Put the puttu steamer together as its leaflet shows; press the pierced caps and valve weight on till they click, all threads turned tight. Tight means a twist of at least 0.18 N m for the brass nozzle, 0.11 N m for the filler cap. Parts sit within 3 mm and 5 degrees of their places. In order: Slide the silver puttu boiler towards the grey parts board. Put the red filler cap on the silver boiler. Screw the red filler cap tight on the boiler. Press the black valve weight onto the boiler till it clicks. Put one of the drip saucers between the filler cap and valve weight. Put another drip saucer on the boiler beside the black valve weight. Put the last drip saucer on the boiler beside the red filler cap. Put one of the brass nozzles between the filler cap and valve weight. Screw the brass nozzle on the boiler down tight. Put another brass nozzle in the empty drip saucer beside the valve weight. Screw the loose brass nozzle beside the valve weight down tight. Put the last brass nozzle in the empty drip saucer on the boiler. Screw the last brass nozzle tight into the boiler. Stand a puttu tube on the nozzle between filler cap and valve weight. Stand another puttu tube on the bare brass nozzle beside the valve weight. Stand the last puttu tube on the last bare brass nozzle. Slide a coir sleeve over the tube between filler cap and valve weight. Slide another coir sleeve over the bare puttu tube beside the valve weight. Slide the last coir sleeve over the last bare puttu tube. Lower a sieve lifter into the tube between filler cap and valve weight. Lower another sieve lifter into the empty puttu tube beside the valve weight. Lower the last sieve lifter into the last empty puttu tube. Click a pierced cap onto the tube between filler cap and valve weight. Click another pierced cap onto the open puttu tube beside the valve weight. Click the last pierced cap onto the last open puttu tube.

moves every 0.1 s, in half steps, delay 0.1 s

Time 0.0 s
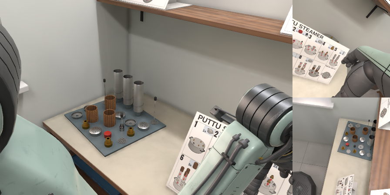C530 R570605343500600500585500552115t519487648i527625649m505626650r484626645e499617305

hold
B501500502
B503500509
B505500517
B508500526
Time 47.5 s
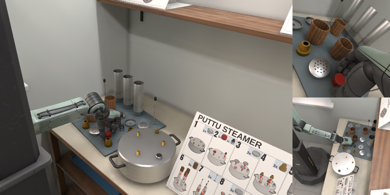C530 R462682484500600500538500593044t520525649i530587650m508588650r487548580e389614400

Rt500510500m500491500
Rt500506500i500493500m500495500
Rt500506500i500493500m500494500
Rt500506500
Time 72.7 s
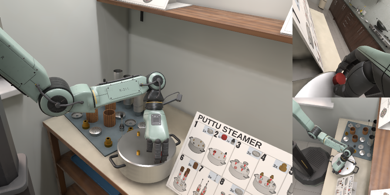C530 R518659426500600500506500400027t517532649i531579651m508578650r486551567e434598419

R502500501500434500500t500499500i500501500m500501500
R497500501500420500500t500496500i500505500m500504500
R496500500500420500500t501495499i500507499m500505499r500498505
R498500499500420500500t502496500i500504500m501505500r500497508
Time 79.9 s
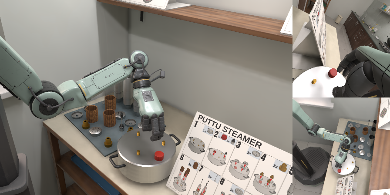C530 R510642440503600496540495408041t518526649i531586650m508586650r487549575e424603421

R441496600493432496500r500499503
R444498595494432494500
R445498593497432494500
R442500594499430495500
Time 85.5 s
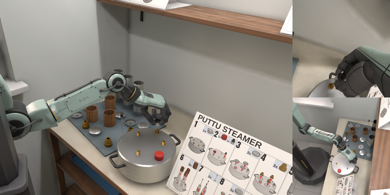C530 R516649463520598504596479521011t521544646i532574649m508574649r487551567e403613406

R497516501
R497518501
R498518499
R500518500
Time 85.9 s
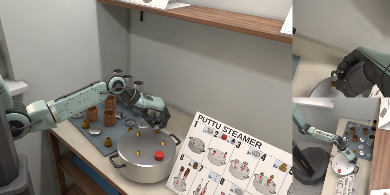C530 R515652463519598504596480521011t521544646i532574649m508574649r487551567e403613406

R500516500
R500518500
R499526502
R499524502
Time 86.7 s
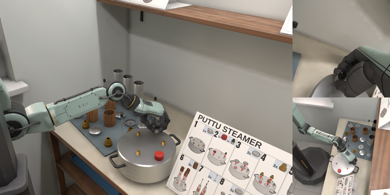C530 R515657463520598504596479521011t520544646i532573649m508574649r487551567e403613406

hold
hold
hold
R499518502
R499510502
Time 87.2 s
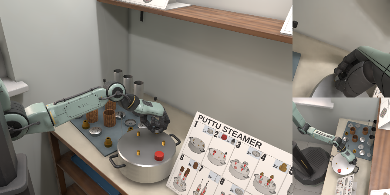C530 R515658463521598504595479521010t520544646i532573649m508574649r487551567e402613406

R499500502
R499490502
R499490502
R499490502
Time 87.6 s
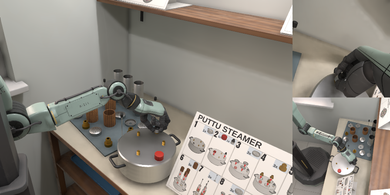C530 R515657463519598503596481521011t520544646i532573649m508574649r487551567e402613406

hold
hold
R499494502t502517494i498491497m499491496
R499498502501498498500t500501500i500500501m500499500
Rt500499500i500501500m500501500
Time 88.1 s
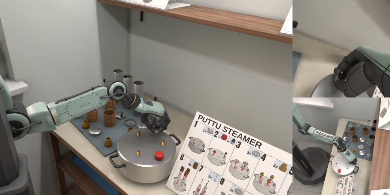C530 R515657463519598504596481521011t520544646i532574650m507575649r487551567e403613406

R499500502500500500500
Rt500500499i500500499m501501499
R499498502500498500500t500500499i500501499
R497484501t500495500i500505500m500504500r500500501
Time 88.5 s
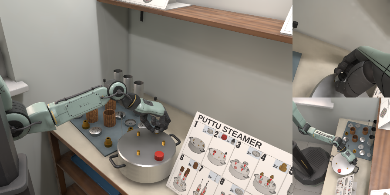C530 R515657463519598504596481522016t519541646i532575650m508577650r487551567e403613406

R497468501t500488501i499510500m500509500r500498506
R495450504t500481502i499513500m500513499r500499506
R491448516499498502500t500484502i499512500m500513500r500499506
R472478549497492505500t500487501i499510500m500510500r500499506
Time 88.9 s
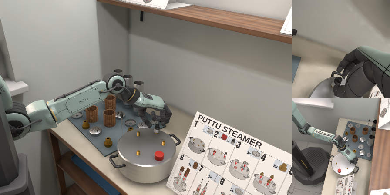C530 R515651464519598504595480522035t519531647i531585649m508586649r487550572e403613406

R454516580497488510500t500490501i500510501m500509501r500499506
R446538594497486510500t500490500i500509500m500508500
R442546598498484512500m500505500
R441546595498484512500i500502500
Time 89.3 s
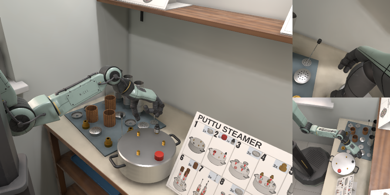C530 R504653482512599503594487532066t519514649i531599650m508600650r487549579e404612411

R444546595498484512500
R444550595498484512500
R448552590497484510500
R462558566499488506500
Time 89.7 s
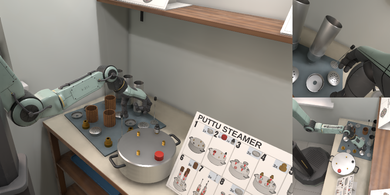C530 R491664503503600501590497543069t519512648i531600650m508601650r487549579e406609419

R476560537500494504500
R490540513
R499512502502498501500
hold
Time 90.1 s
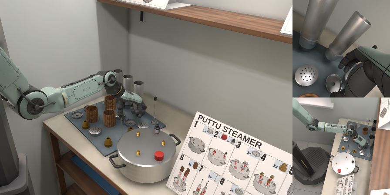C530 R486674510500600499588500547069t519512648i531600650m508601650r487549579e408607425

hold
R499526497
R500548496
R499544497
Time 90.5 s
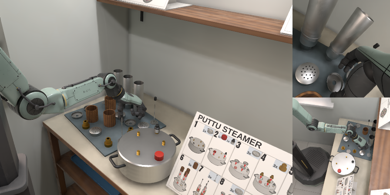C530 R486676510500600500588500548069t519512648i531600650m508601650r487549579e408607425

R501528498
R499516497
R498512496
Ri500502500
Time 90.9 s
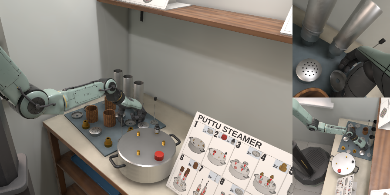C530 R487682510500600500588499548069t519512648i531599650m508601649r487549579e409607426

Rt500500501m500499501
Rt500503501i500499500
Rt500507500i500495500m500495500
R498512496500498500500t500510500i500490500m500492500
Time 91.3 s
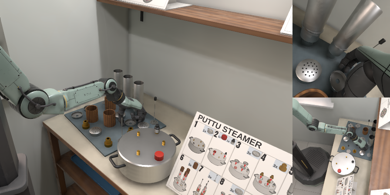C530 R487682510500600500588500548069t519512649i531599650m508600650r487549579e409607426

R498512496500500500500t500512500i500494500m500489500
Ri500495500m500495500
Ri500496500m500496500
Rt500505500m500497500
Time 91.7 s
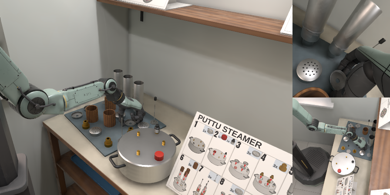C530 R486682510500600500588500548056t519516649i531592650m508591650r487549579e409607426

hold
R499510497t501501499
R499494497t501505499
R499472497t501509499i499496499m500498499r500500497
R502436497t500512499i499495499m500496499
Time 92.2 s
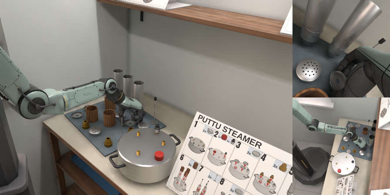C530 R486682509500600500588500548053t519517649i531590650m508589650r487549579e409607425

R504412489t500510499r500500496
R512396475t500511499i500494499m500495499r500500497
R523392460r500500497
R534404441r500500497
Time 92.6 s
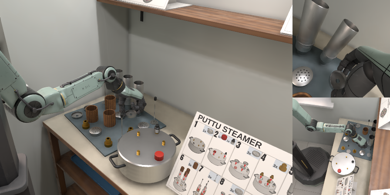C530 R488664507501600501588499548051t519519649i531589650m508589650r487549575e407608422

R544420424499498502500m500495499r500501497
R552442410
R556462398r500501497
R559480393
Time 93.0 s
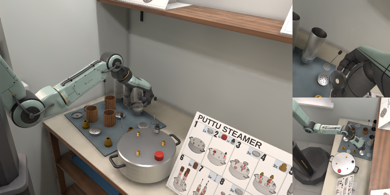C530 R497646491500600501587499548051t519519649i531589650m508588650r487550572e409609417

R561490394497498501500r500501497
R561498394
R560500396
R558502395
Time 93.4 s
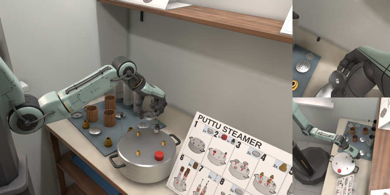C530 R510643467500600500587500549051t519519649i531589650m508588650r487551568e413610410

R555508400
R539530428500500500500
R521546459
R509534484
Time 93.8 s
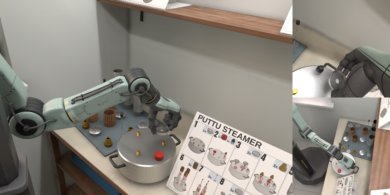C530 R521646447499600501587500550051t519519649i531589650m508588650r487551568e417609404

R501512498
hold
R498498499
hold
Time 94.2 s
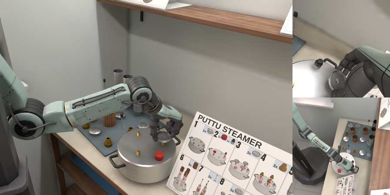C530 R523651445500600500587500550051t519519649i531589650m508588650r487551568e417609403

hold
R503506499499500497500
R505512499
R504514500
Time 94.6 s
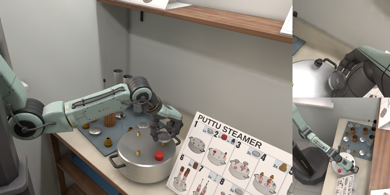C530 R523651444501600500587500550051t519519649i531589650m508588650r487551568e417609403

R503516499
R500516500
R500514500
R499514502
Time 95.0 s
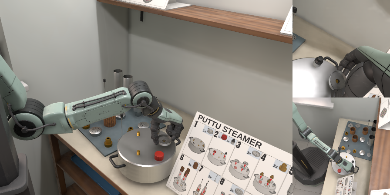C530 R524655444501600500587499549051t519519649i531589650m508588650r487551568e417609403

R498516499
R500516500
R500514500
hold
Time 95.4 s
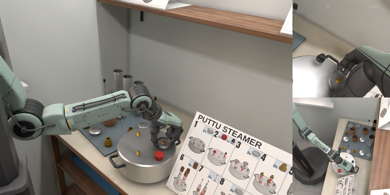C530 R524658444501600500587499549051t519519649i531589650m508588650r487551568e416609403

R498502499
hold
hold
R500502500498498499500t501505500i499497500m500497500
Rt500499500i500499500m500499500
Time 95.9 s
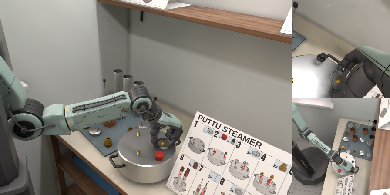C530 R524659444501600500587499550051t519519649i531589650m508588650r487551568e416609403

Ri500501500m500501500
hold
Rt500499500i500501500m500502500
R498500499i500501500
R500486500t500495500i500506500m500505500r500500501
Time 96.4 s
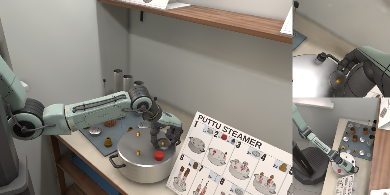C530 R524659444501600499586500550054t519517649i531591650m508590650r487551568e417609403

R499468502500498500500t500491500i500511500m500510500r500498505
R489446507500494500500t500494500i500509500r500499506
R476434518502488501500t500498500i499504500r500499507
R444446542502482501500t500502500r500499506
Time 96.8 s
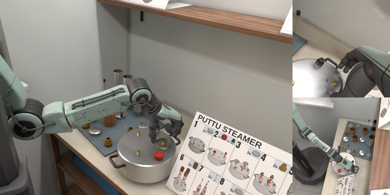C530 R522650446501600499585499553071t519510649i531600650m508600650r487549573e417609403

R413466563500476500500r500499505
R397490575499470502500
R395508578499466502500r500500502
R395516578501464503500
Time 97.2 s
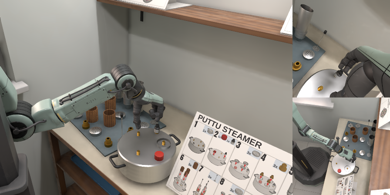C530 R503645459502600499573499569069t519512649i530600650m508600650r487549579e409612404

R395518578501462503500
R396518577502462501500
R395518578502460501500
R394518577501460503500
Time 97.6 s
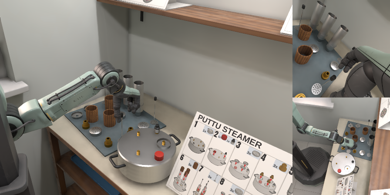C530 R480648476502600500551499586069t519512649i530600650m508600650r487549580e399614404

R394518577501460503500
R395518578501458503500
R395518578501458503500
R395516578502462504500
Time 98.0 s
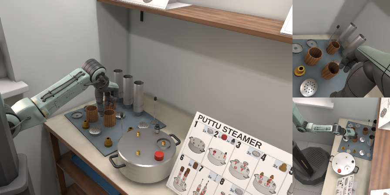C530 R457652493501600499522501598069t519512649i530600650m508600650r487549580e394614405

R394518577502462504500
R394520577502464501500
R395524578502466501500
R400538574502468501500
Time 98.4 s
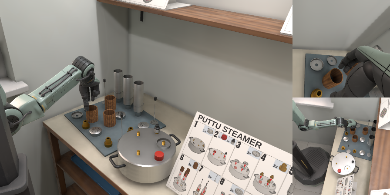C530 R434656510501600499494501600069t519512649i530600650m508600650r487549580e394614409

R411554567501472503500
R438568548502478504500
R466574524503486502500
R486548508
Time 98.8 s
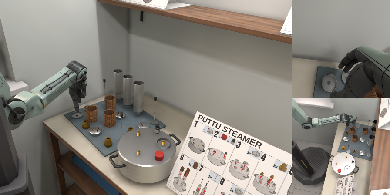C530 R417669523500600499475501597069t519512649i530600650m508600650r487549580e394612417

R497516501502498501500
hold
hold
R497526501
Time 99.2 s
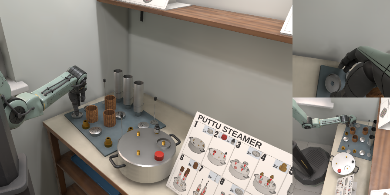C530 R417673523500600500473500596069t519512649i530600650m508600650r487549580e394612417

R497548501
R498544499
R500528500
R500514500
